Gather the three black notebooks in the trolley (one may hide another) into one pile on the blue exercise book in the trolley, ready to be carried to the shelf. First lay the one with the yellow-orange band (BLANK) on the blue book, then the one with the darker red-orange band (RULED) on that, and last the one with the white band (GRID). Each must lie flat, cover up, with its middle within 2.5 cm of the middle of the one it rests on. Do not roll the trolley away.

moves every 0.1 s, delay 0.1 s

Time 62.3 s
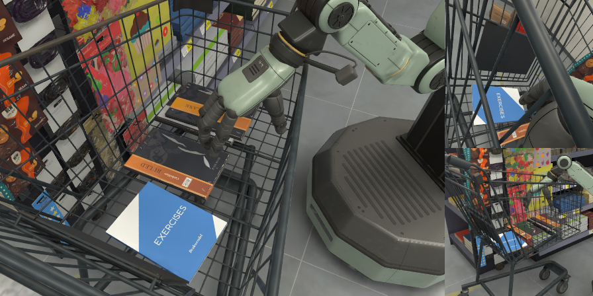C552 R508628360500600500407500464115t519487648i527625649m505626650r484626645e600619402

hold
R500498500
R500493500e500493500
R500487500e500486500
R500481500e500481500
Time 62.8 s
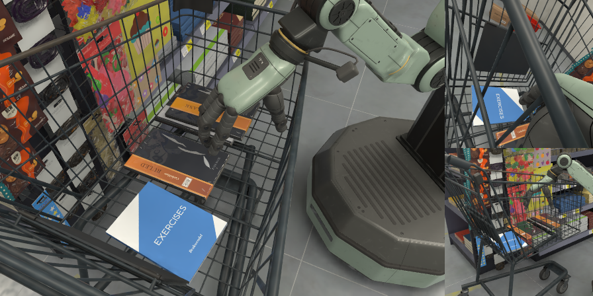C552 R508625360500600500407500464115t519487648i527625649m505626650r484626645e600616402

R500476500e498479499
R500475500e498479499
R500479500e499480500
R500481500e500480500
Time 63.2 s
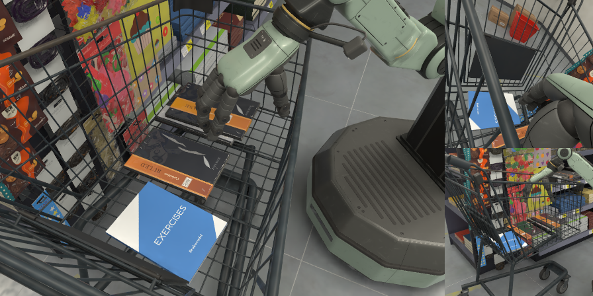C552 R508614360500600500407500464115t519487648i527625649m505626650r484626645e599607402

R500480500e500480500
R500480500e500480500
R500481500e501480500
R500480500e500480500
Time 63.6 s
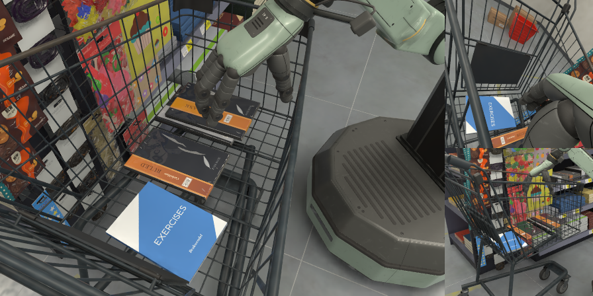C552 R508605360500600500407500464115t519487648i527625649m505626650r484626645e599598402

R500480500e500480500
R500480500e500480500
R500480500e501480500
R500480500e501480500
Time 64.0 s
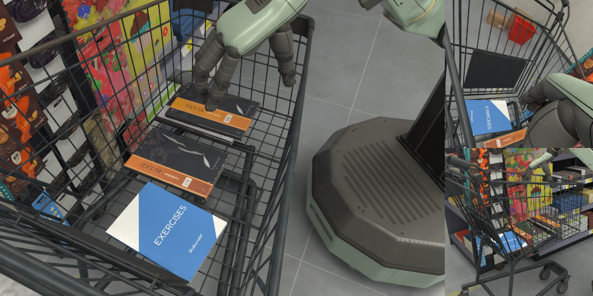C552 R508596360500600500407500464115t519487648i527625649m505626650r484626645e599588402

R501482500e502480501
R501487500e504482502
R500494500e503490501
hold
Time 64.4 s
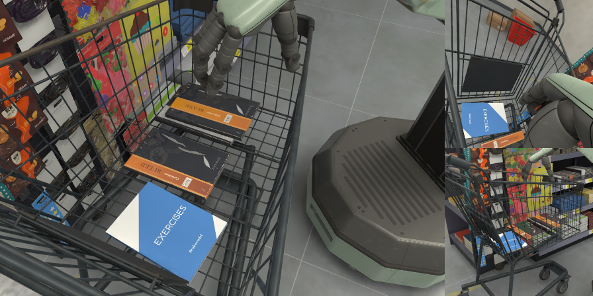C552 R508590360500600500407500464115t519487648i527625649m505626650r484626645e600581402

hold
hold
hold
R495499507500505500500
R490500514500511500500
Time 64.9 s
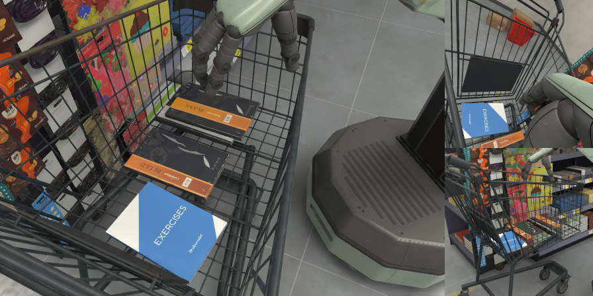C552 R508590360500600500406500465115t519487648i527625649m505626650r484626645e600581402

R485502520500516500500
R482505525500521500500
R482509526500524501500
R484513525501525501500
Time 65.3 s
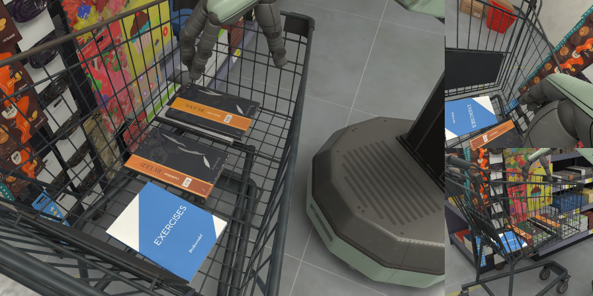C552 R501592370500600499400500493115t519487648i527625649m505626650r484626645e598581402

R486517524501526500500
R488519523500526500500
R489521522501527501500
R490522521501527501500
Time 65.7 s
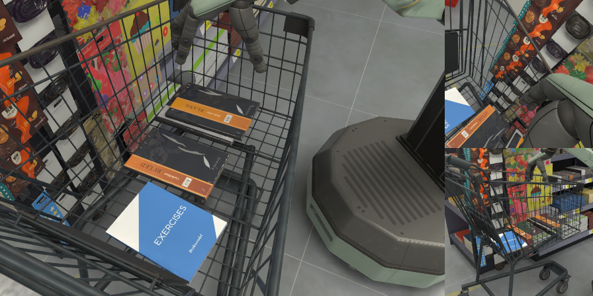C552 R494600380500600499405500532115t519487648i527625649m505626650r484626645e597580402

R491522520501526501500
R492522521501526500500
R492523520501526500500
R491523520501526500500
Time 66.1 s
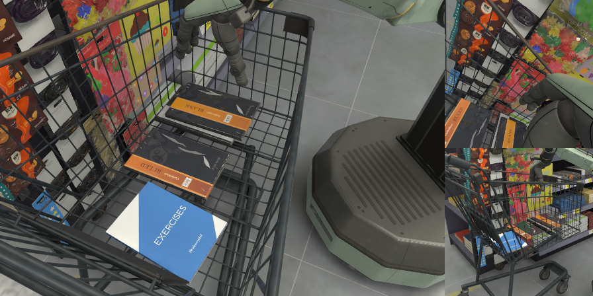C552 R490610390500600500426500568115t519487648i527625649m505626650r484626645e592579400

R491522521500526500500
R491522521500526500500
R492522520501526500500
R492522520501526500500
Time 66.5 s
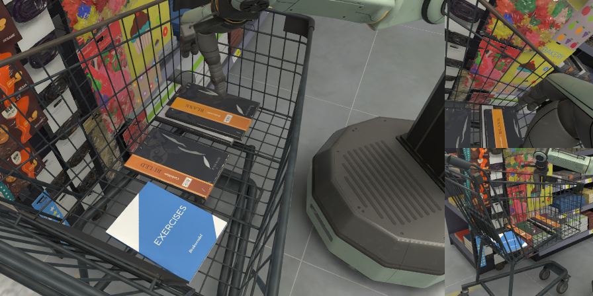C552 R486620399500600500459500591115t519487648i527625649m505626650r484626645e582575399

R491522520500526500500
R491522519500525501500
R492520518501523500500
R493518516501521500500
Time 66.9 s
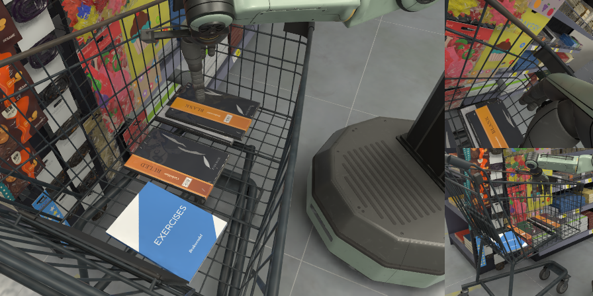C552 R482631408500600501498499600115t519487648i527625649m505626650r484626645e569567398

R494515515500519500500
R496513512500516500500
R496511511500513500500
R496510509500511500500
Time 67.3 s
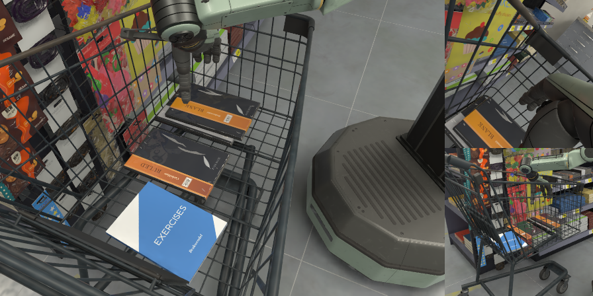C552 R480637414500600501525499597115t519487648i527625649m505626650r484626645e556557399

R496508507500509500500
R497506505500507500500
R498504505500506500500
R499502504500504500500
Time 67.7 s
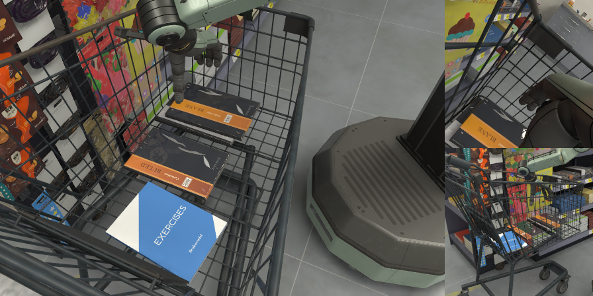C552 R478641417501600501538499592115t519487648i527625649m505626650r484626645e546545399

R500501501
hold
hold
hold
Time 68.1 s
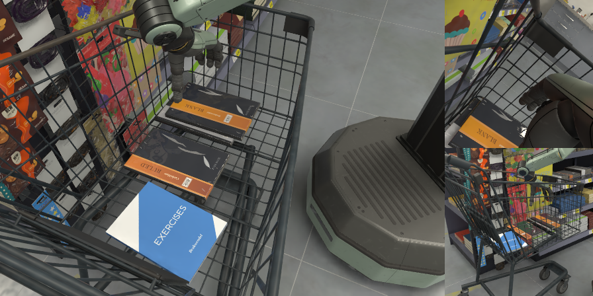C552 R478641418501600501540499591115t519487648i527625649m505626650r484626645e544543399

Rt500499500i500502499
Rt500491496i500511495m500506497r500503499
Rt498482491i500521488m500510493r500509495
Rt500475485i500527481m500520486r500520487
Rt502477482i500522480m500520484r500522484
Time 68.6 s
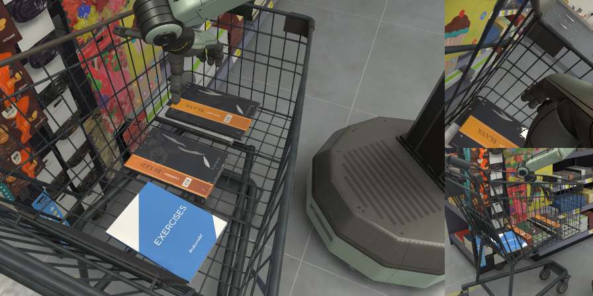C552 R478641418501600501540499591115t518470640i527643640m505636643r484635640e544543399

Rt500487488m500520484r500521483
Rt500495494r500511489
Rt499498497r500506493
hold
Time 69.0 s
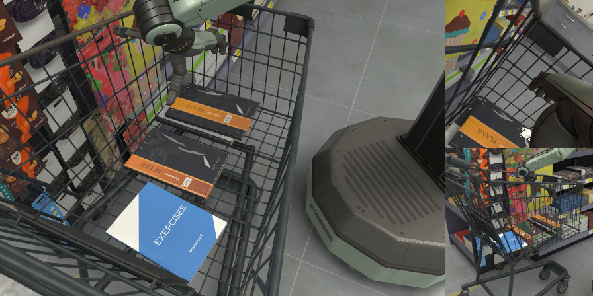C552 R478641418501600501540499591115t519457628i527655626m505656627r484655623e544543399

R500502500e498500500
R500508500e498506500
R500515500e500515500
R499522500e493509499
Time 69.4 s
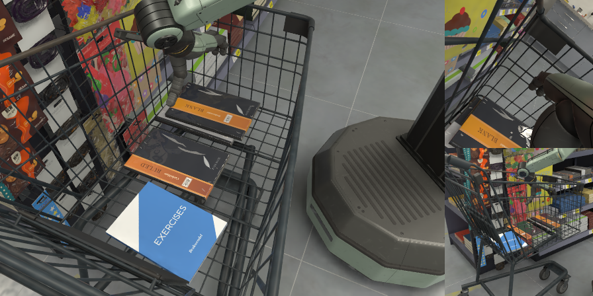C552 R479645418501600501540499591115t519456626i527655626m505656627r484656622e544546399

R499526500e491508499
R499525500e496516499
R499522500e500521500
R499521500e500522500
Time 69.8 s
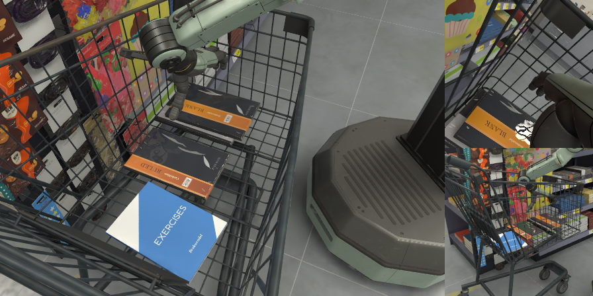C552 R479656418500600501540499592115t519456626i527655626m505656627r484656622e541552399

R499521500e500522500
R499518500e504527500
R499511500e509530501
Re507516501
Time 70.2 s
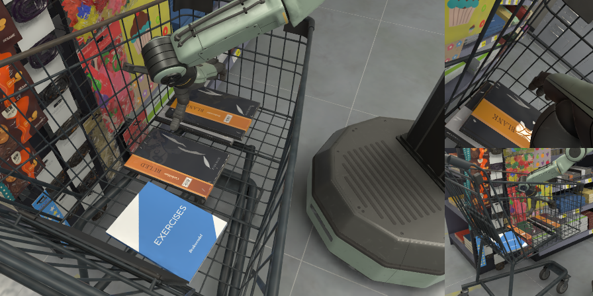C552 R478664418501600501540499591115t519456626i527655626m505656627r484656622e543564399

R501500500
hold
hold
hold
R502504504
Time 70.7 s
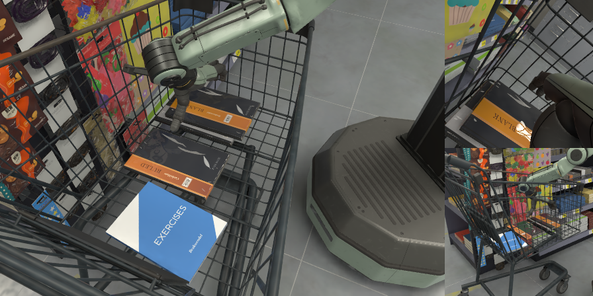C552 R478664418501600501540499591115t519456626i527655626m505656627r484656622e544565399

R504508508
R506510510500501500500
R506510511
R504507507
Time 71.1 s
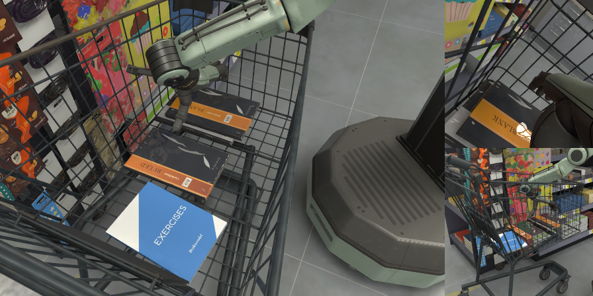C552 R480667421501600501541499591115t519456626i527655626m505656627r484656622e544566401

hold
hold
R500500500
R500505500e501507499
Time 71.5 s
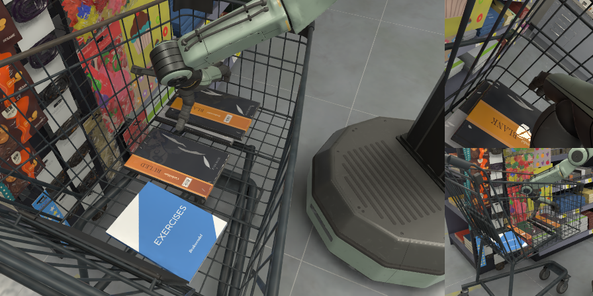C552 R481668422501600501541499591115t519456626i527655626m505656627r484656622e544566402

R500513500e502516500
R500520500e501521500
R499519500e500520499
R499514500e501515499
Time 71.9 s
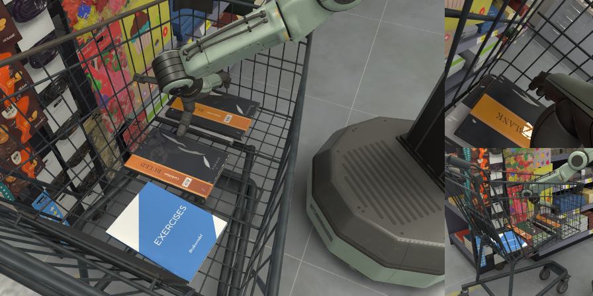C552 R481676423501600501541499591115t519456626i527655626m505656627r484656622e545574402

Re501507499
R500502500500500501500
Rm500499500
hold
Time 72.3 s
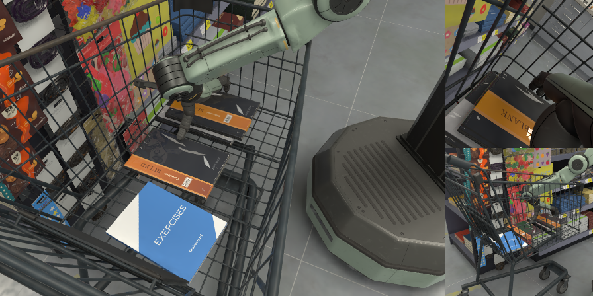C552 R481677423500600502541498591115t519456626i527656626m505657626r484656622e545577401

hold
R500501498m500499501
R500500496
R501500494
R501501492
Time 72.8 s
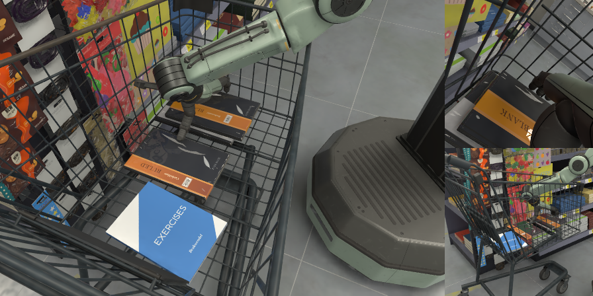C552 R481677422500600502541498591115t519456626i527656626m505657626r484656622e547578401

R501501490m500498502
R501500490m500497502
R501500496i500499501
R502502502
